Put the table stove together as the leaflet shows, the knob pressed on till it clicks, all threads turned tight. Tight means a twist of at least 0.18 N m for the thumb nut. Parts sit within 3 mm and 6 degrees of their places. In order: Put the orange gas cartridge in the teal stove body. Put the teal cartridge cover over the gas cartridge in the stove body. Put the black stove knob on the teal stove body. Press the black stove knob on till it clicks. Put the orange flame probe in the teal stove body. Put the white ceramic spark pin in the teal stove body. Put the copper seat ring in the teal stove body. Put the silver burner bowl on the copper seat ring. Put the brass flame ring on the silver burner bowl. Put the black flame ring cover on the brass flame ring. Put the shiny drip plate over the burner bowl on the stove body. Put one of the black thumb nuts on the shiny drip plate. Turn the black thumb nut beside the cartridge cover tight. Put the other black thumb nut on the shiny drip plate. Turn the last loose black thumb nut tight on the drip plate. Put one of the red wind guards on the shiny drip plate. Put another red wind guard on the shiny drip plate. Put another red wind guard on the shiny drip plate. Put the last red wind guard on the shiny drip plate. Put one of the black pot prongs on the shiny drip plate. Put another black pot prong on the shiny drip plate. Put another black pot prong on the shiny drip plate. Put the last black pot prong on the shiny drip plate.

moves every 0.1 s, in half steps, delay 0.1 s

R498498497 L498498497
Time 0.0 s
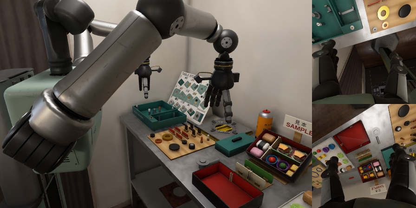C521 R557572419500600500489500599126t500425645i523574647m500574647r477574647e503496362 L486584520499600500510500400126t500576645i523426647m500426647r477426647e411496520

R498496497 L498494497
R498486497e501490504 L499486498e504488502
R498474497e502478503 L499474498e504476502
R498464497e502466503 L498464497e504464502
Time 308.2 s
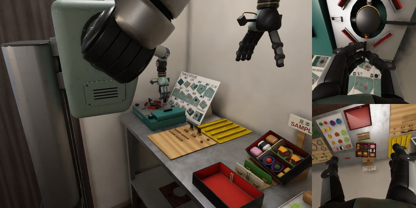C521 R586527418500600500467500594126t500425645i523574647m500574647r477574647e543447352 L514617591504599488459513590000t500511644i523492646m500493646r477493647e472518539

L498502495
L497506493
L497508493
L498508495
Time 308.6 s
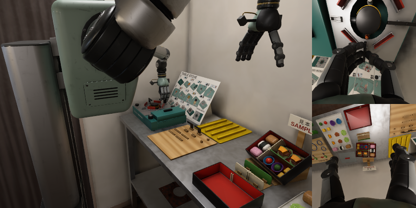C521 R586527418501600500467500594126t500425645i523574647m500574647r477574647e543447352 L514618590504599488459513590000t500511644i523492646m500493646r477493647e473520539

L498508495
L498508495
L498504495
hold
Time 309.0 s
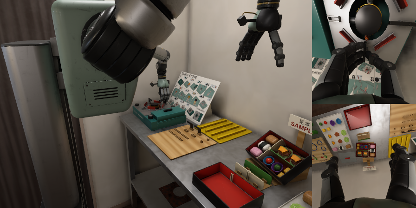C521 R586527418500600500467500594126t500425645i523574647m500574647r477574647e543447352 L514621590504599488459513590000t500511644i523492646m500493646r477493647e474521538

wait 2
Lt500482492i500511496r500511495
Lt500491497i500505498m500505498r500506498
Lt500500499i500500499m500499500r500500501
L498494495t500500499i500499500r500499500
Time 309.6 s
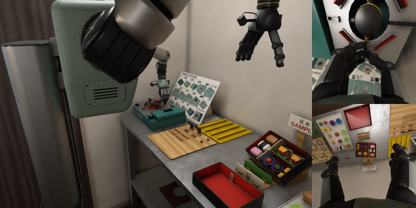C521 R586527418500600500467500594126t500425645i523574647m500574647r477574647e543447352 L514621590504599488459513590001t500511645i523492647m500492646r477493647e474521538

Lt500500499i500499500m500499500
Lt500500499i500499500m500499500r500499499
Lt500501500i500498500m500498500r500498500
Lt500505500i500494500m500494500r500494500
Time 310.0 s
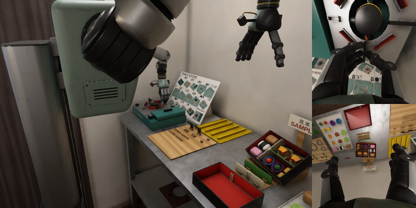C521 R586527418500600500467500594126t500425645i523574647m500574647r477574647e543447352 L514620590504599488459513590005t500513644i523490647m500491647r477491647e474521538

L496492495t500507500m500494500r500492499
L496476495t500505500r500494499
L499458492t500502500
L504452480500492500500
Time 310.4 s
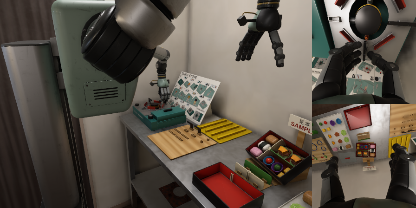C521 R586527418500600500467500594126t500425645i523574647m500574647r477574647e543447352 L514619591504599488459513590015t500518645i523485647m500485647r477485646e473520539

L511456466501480502500t500499500
L524474443502464504500
L540492423502450504500
L553502403503436503500
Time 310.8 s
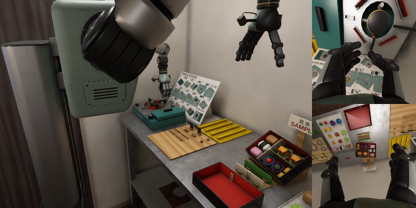C521 R585527418500600500467500594126t500425645i523574647m500574647r477574647e543447352 L518610582505599490442511580016t500518645i523484647m500484647r477484646e461514542

L560504391503426503500
L561506389503424501500e504508498
L562508386503422501500e522510495
L561510389502422499500e536512492
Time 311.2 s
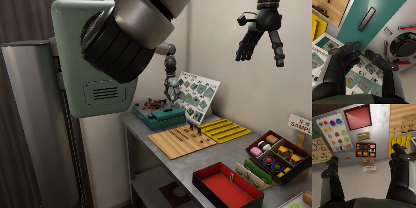C521 R586528418500600500467500594126t500425645i523574647m500574647r477574647e543448352 L531612560507600496408508539015t500518645i523484647m500484647r477484646e460516543

L560518389502422499500
L560532389501422497500
L557544397500426496500
L547554415500438496500
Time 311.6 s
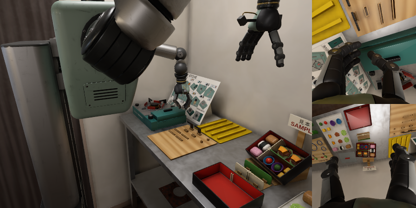C521 R586527418500600500467500594126t500425645i523574647m500574647r477574647e543448352 L545617536508600502402508482015t500518645i523484647m500484647r477484646e472522539

L533556437501454497500
L518552461501474497500
L506538484501490497500
L498520496
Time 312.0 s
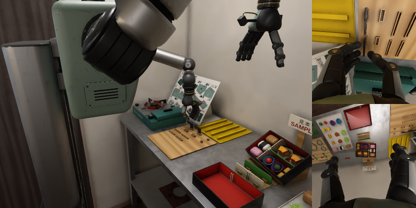C521 R586528418500600500467500594126t500425645i523574647m500574647r477574647e543448352 L551628525508600504411509456015t500518645i523484647m500484647r477484646e478528535

L497504497
hold
hold
hold
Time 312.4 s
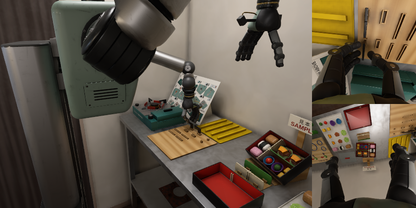C521 R585527418501600500467501594126t500425645i523574647m500574647r477574647e543447352 L551631524509600505411510455015t500518645i523484647m500484647r477484646e478530535

L499498498
L500504500
L502512504499500498500
L503518503
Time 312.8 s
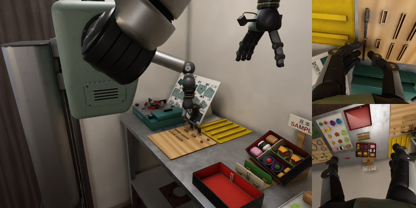C521 R586527418500600500467500594126t500425645i523574647m500574647r477574647e543448352 L551632525509599504411510455015t500518645i523484647m500484647r477484646e479530535

L503516501
L499512498
hold
hold
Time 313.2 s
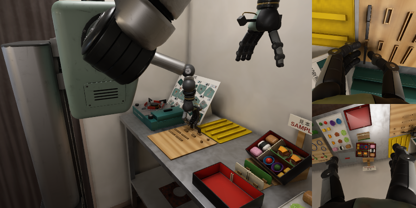C521 R586527418500600500467500594126t500425645i523574647m500574647r477574647e543448352 L552636525510599504411510455015t500518645i523484647m500484647r477484646e479532534

hold
hold
hold
L500498500
hold
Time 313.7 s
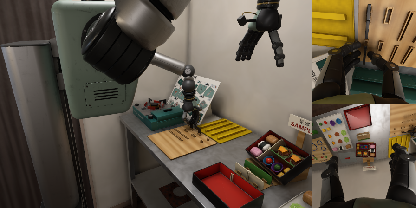C521 R586527418501600500467500594126t500425645i523574647m500574647r477574647e543448352 L552636526510599504411510455015t500518645i523484647m500484647r477484646e479532534

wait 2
Lt500497500i500504500m500504500r500503500
Lt500496500i500506500m500505500r500504500
Lm500505500r500504500
Lt500496501i500506500m500506500r500505501
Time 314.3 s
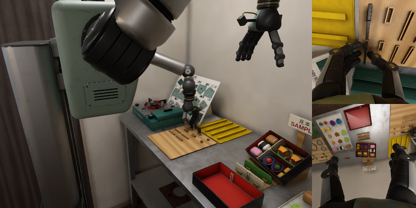C521 R586527418500600500467500594126t500425645i523574647m500574647r477574647e543448352 L552636526510599504411510455010t500515645i523488647m500488647r477486646e479532534

Lt500496501i500506500m500505500r500504501
Lt500496500i500506500m500506500r500505500
Lt500500499r500507500
Lt500492496i500504498m500504498r500504498
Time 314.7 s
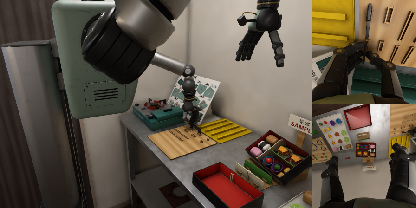C521 R586527418500600500467500594126t500425645i523574647m500574647r477574647e543448352 L552635526510599504411510455003t500513646i523493648m500492647r477491647e479532534

Lt500484492i500507496m500507496r500507496
Lt500477488i500510495m500509495r500508495
Lt500478489i500510495
Lm500510495r500509496
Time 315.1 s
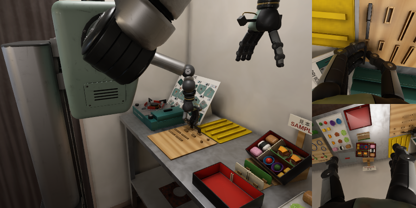C521 R586527418500600500467500594126t500425645i523574647m500574647r477574647e543448352 L552636526510599504411510455001t500511644i523494647m500493646r477493646e479532534

Lt500480490
hold
hold
L498472496
L497444497e497472508
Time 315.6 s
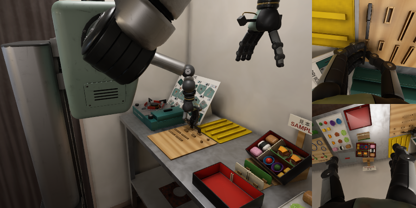C521 R586527418500600500467500594126t500425645i523574647m500574647r477574647e543448352 L552634526510599504411510455000t500511644i523494647m500493646r477492646e479531535

L494426501500502500500e494460511
L489420505500506500500
L469430519499518503500
L447446533499532503500
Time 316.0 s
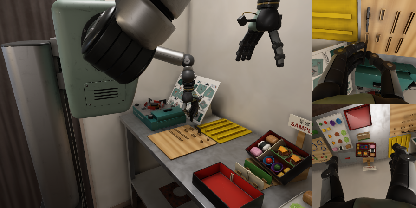C521 R586527418500600500467500594126t500425645i523574647m500574647r477574647e543447352 L550620527510599504410511458000t500511644i523494647m500493646r477492646e476524537

L426454549499546503500
L411456560499556503500
L405456563499558503500
L410462558499556503500
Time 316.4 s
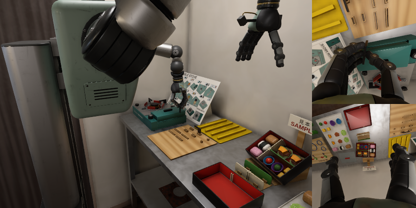C521 R585527418500600500467500594126t500425645i523574647m500574647r477574647e543447352 L531609541509600500400509498000t500511644i523494647m500493646r477492646e454517543

L420476552498552501500
L422488551498552501500
L413498559500556500500
L403502566500562500500
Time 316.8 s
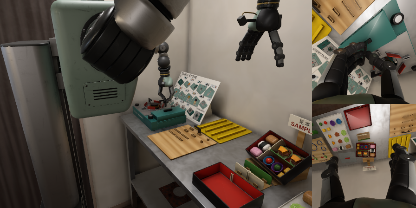C521 R586527418500600500467500594126t500425645i523574647m500574647r477574647e543447352 L514606553508600496408509537000t500511644i523494647m500493646r477492646e438514544

L394504570500566500500i500511494m500511495
L397504569499566498500
L406504563498562496500
L416506556498556496500
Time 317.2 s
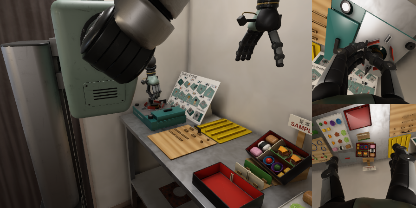C521 R585527418501600500467500594126t500425645i523574647m500574647r477574647e543447352 L494607567507599492431511572000t500511644i523494646m500493646r477492646e428513543

L439520539499540498500
L459534525500526500500
L481538511502514499500
L495532502
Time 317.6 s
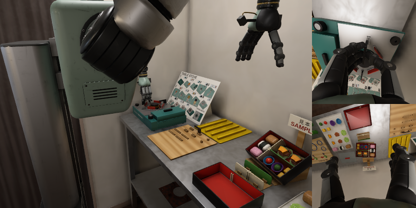C521 R586527418500600500467500594126t500425645i523574647m500574647r477574647e544448352 L482614575506599489454512588000t500511644i523494646m500493646r477492646e424513542

L497518497
L498504496
hold
hold
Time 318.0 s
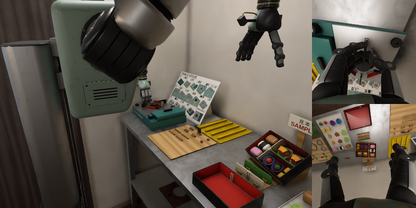C521 R586527418500600500467500594126t500425645i523574647m500574647r477574647e543447352 L482617576506599489454512588000t500511644i523494646m500493646r477492646e424514542

hold
L501496497501498497500
L501496497500498496500
L498496496500498496500
L497498497
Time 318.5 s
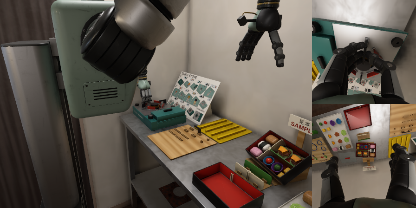C521 R586527418500600500467500594126t500425645i523574647m500574647r477574647e543447352 L482617575508599490453513587000t500511644i523494646m500493646r477492646e423513541

L497502497
L498506496
L501508497
L499508498
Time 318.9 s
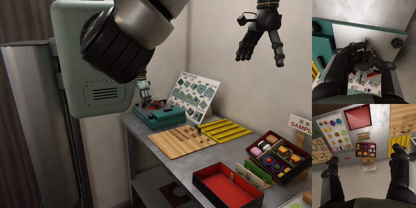C521 R585527418501600500467500594126t500425645i523574647m500574647r477574647e543447352 L482618575509599490453513587000t500511644i523494646m500493646r477492646e423513542

L498510496
L498508496
hold
hold
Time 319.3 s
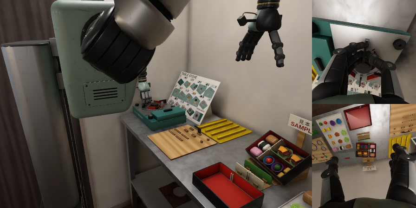C521 R586527418500600500467500594126t500425645i523574647m500574647r477574647e543447352 L482620575509599490453513587000t500511644i523494646m500493646r477492646e424514542

Lt500482491i500510495
Lt500491496i500505498m500505498r500504498
Lt500501500i500501500m500500501r500500501
L499496498i500499500m500499500r500499500
hold
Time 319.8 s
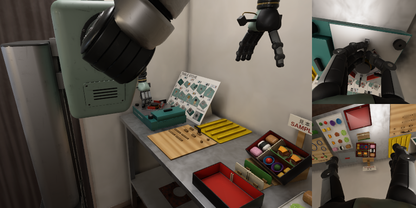C521 R586527418500600500467500594126t500425645i523574647m500574647r477574647e543447352 L482620575509599490453513587003t500513645i523493647m500492647r477491647e424514542

Lt500500499i500499499m500499499r500499499
L498496496t500501500i500498500m500498500r500498500
Lt500505500i500494500m500494500r500494500
L498494496t500506500i500493500m500493500
